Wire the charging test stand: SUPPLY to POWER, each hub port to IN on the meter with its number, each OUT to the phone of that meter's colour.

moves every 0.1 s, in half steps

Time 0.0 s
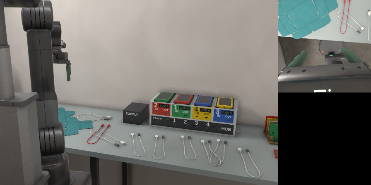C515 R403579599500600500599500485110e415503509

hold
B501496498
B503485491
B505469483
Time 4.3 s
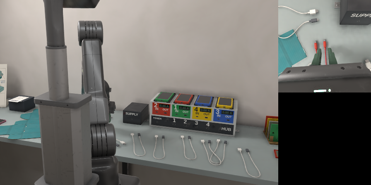C515 R457646641508591542598500480019e450521560

R503496497
R501496496
hold
hold
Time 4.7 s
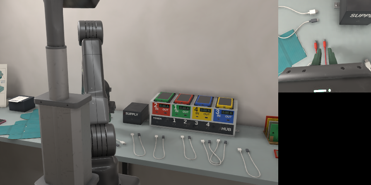C515 R457645641508591542598500480019e450520560

hold
R503508505
R503520511500502500500
R505530518
R507534521
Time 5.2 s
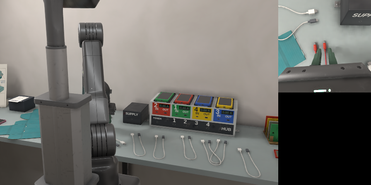C515 R458648643509591541598500479019e450523564

R506532516501500498500
R503522511
R503510505
R502502501
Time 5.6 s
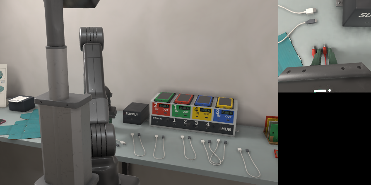C515 R459655647509591541598499479019e450527569

hold
hold
R501498498500500500481
hold
hold
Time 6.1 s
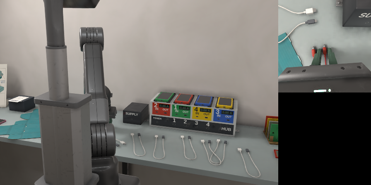C515 R459655647509591541598499479019e450527569

hold
hold
hold
R500492492
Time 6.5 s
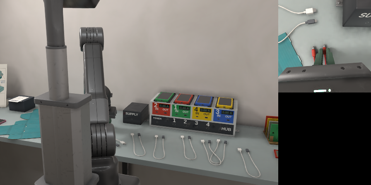C515 R459655647509591541598499479010e450527569

R497484480
R503472468
R514460458500502500500
R534462460499504502500
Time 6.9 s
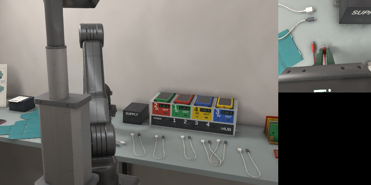C515 R460649641510591541598499479010e451522563

R558476473
R579488485500504500500
R595494494500506500500
R605496497
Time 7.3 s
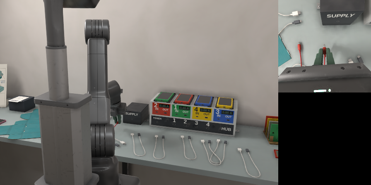C515 R473646637510591541597500476010e459519559

R609496496500504500500
R609496496501506498500
R609496496501506498500
R607496496
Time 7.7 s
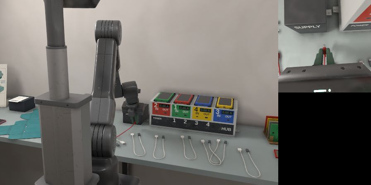C515 R499646636511591541596500472010e470520560

R605494497500504500500
R594496498500506500500
R577500499
R555506503501502498500
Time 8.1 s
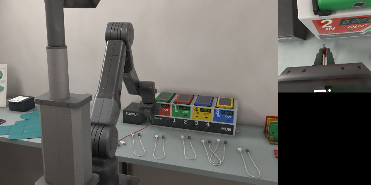C515 R520646636512591540595501469010e480522561

R533514509501502498500
R514516508
R505506506
hold
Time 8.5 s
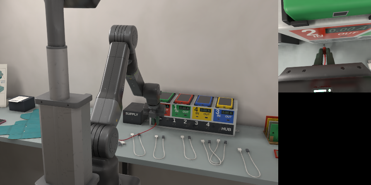C515 R524648638513591540595500469010e483525564

R499498498
hold
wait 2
R496500499
hold
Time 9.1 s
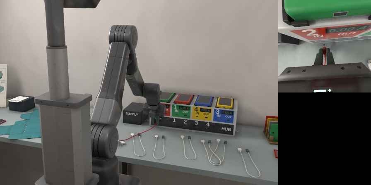C515 R524648638513591540595500469010e483525564

hold
hold
R503498503
R506496508498500499500
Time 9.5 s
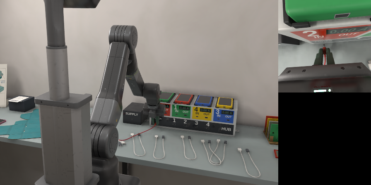C515 R525648639513591540595500469010e483525564

R506498516
R506498523
R509498526
R510498530
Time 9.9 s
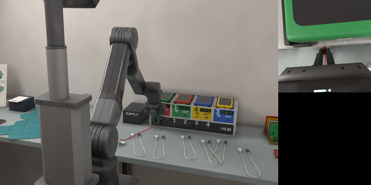C515 R526648642513591538595500469010e484527567

R508498523
hold
R504498509
R501498498
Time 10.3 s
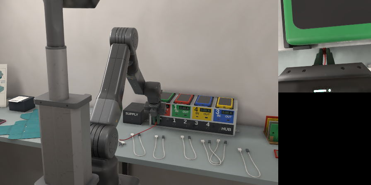C515 R526648642513591538595500469010e484527567

R499498496
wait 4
R499496496
hold
hold
R500496494500500500510
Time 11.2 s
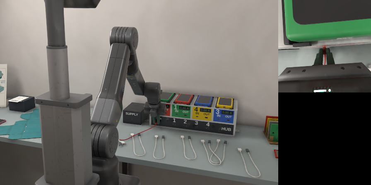C515 R526648642513591540595500469010e484526566

hold
hold
hold
R499492498
